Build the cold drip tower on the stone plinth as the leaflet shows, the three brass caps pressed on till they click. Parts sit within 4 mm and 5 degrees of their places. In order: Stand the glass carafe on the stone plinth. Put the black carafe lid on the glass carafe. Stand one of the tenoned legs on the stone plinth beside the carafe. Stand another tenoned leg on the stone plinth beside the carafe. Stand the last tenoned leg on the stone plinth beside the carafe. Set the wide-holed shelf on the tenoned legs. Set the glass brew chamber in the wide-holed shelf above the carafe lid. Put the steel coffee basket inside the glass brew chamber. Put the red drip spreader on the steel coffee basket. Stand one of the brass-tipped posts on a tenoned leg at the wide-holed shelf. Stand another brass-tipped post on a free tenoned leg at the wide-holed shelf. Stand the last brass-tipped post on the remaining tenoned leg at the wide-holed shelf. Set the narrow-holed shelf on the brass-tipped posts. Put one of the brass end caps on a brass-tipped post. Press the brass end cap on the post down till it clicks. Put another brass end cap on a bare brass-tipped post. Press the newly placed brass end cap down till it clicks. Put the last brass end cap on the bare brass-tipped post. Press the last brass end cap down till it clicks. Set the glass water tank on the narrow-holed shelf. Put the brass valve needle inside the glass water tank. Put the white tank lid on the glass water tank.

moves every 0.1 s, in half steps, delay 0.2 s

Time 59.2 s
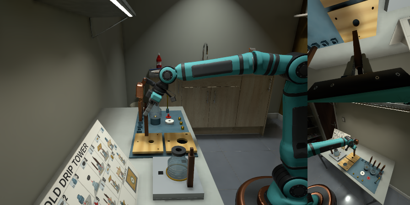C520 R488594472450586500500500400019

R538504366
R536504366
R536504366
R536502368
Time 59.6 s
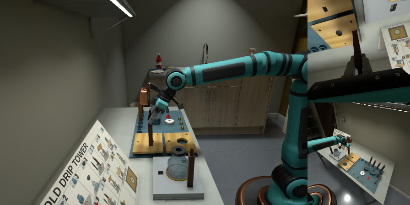C520 R494595450450586500500500400019

R538504370
R534504380
R530506396
R522512426
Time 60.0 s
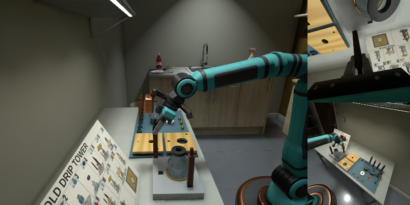C520 R499596427450586500500500400019

R516516454
R510514478
hold
hold
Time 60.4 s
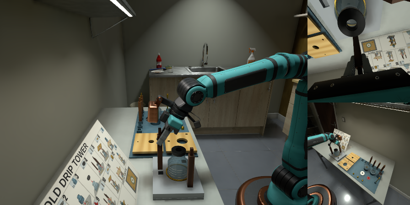C520 R503598413450586500500500400019

hold
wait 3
R502496506
hold
hold
